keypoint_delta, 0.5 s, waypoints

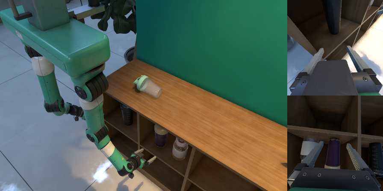R 26 1114 702, 49 54 68, -81 0 59, 80. L -288 1107 979, 84 54 10, 12 0 -99, 80. Base. Camera 1552, 0 67 74, 100 0 0

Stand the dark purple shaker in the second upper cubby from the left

done
